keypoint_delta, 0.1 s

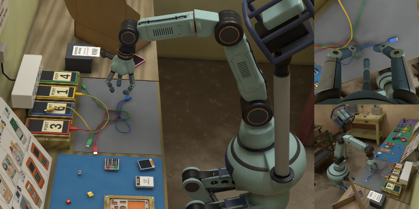R -42 1139 1573, -10 99 2, 84 7 53, 38, tips 0 -27 147, 24 13 146, -24 14 147. Base. Camera 1227, 6 61 79, 100 -9 0

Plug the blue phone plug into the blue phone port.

R509515530514504508518499481t500500500i500500500m500500500 B500500500
